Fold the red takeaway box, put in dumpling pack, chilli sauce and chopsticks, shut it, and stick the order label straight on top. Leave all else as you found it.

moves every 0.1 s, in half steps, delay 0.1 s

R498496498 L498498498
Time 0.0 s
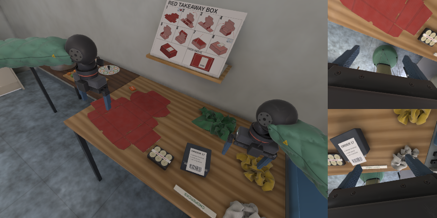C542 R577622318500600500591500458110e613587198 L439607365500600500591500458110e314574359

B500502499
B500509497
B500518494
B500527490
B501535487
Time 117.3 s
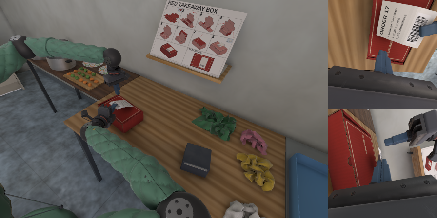C542 R443641404520512597510401511000e513594263 L442639427500600500433500425000e317589450

R500498498
hold
hold
hold
R500520500500498500500 L525510480500498500500
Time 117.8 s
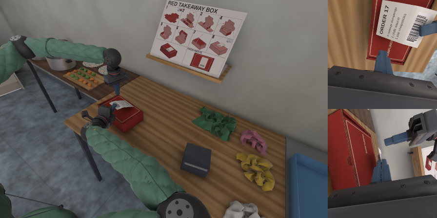C542 R444641404520512597510401510000e513594262 L442639427500600500433500426000e317589450

R500542500500496500500e507538507 L553522460e569510486
R502542498e505536509 L566530452500496500500e580510480
R499528496e503528510 L560530455e574514481
R495512497e503518506 L534540473
Re501510506 L507548491
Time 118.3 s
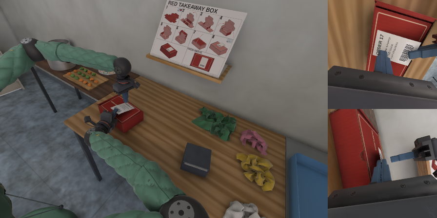C542 R444650403518512598510401511000e515601263 L456648417500600500435500424000e333591446

L494546501
R496498501500500500513 L496530503
L498516498500498500500
R500496498 L500504500500500500510
R498496500 L500502502500500500505
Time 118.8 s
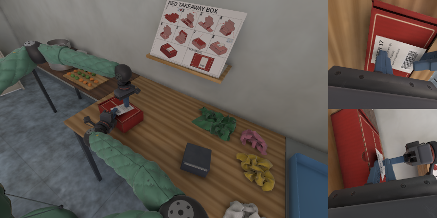C542 R444650403518512598510401511013e515601263 L456654417500600500435500424000e333594447

L498498500
hold
hold
L498502500500500500512
R495496495 L496506501
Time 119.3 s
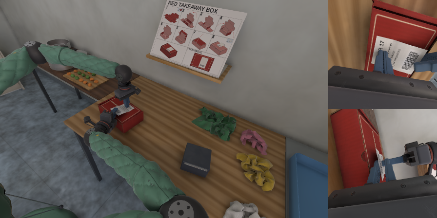C542 R444650403518512598510401511013e515601263 L456654417500600500435500424000e333594447

R482494476
R475492453498500498507e501498482 L496504501500500502512
R495480438488500500500e500468447 L498492500
R526468433478500503514e497442410 L495478497500500500514
R544462431477500506500e491436388 L478470477
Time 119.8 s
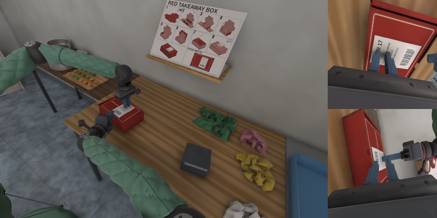C542 R443647393518518597510402517027e515598257 L456654417500600500435500424024e333594447

R550462432479500505506e486446383 L462474459498500500500
R557462437480500503500e482458383 L456492452494500503500
R554466445484500502500e481470398 L461514457493500507500
R536480468e487484441 L476530475
R511492490 L491530493
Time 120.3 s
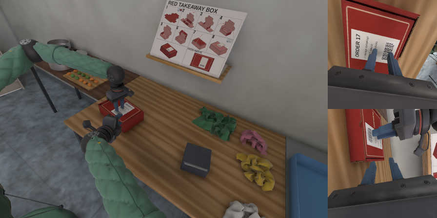C542 R458638376517535592513406533033e511584224 L447653407497600497435495424027e329592448

R498498502498500500500 L496518501509500491500
L496508501520500483500
L498508500514500486500
L498506500505500495500
hold
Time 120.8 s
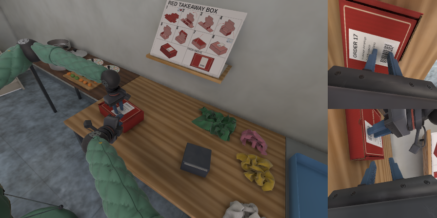C542 R458638375517536592513407534033e510582221 L447655407506600506435508424027e326592448

hold
L485468510e490488500
L469430525500500500503e468472501
L448422542e443480509
L430438557502500498504e425490513
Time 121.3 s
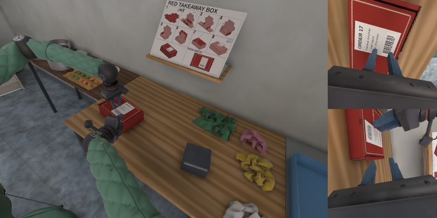C542 R458638376517536592514407534033e510582222 L443646410505600506435508424029e322589448

L421452566e417494512
L421454566
L423454566
L428458559
L455474535e464500501
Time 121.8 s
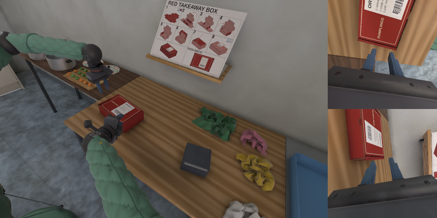C542 R458638376517536592514407534033e510583221 L420632429506600506435509424031e293587451

L483490511500500502503
hold
hold
hold
hold
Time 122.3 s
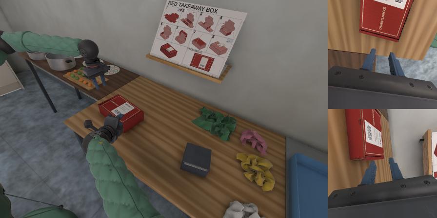C542 R458638376517536592514407534033e510583221 L418631431505600507435508424034e291586451

hold
hold
L498496500
hold
hold
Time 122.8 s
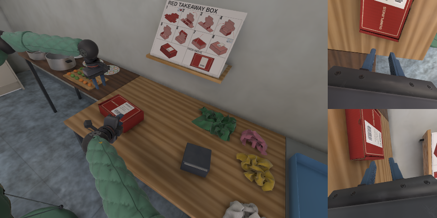C542 R458638376517536592514407534033e510582221 L418631431505600507435509424034e292586451

hold
hold
hold
hold
hold
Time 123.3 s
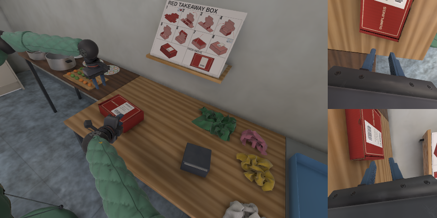C542 R458638376517536592514407534033e510582221 L418631431505600507435509424034e291586451

done
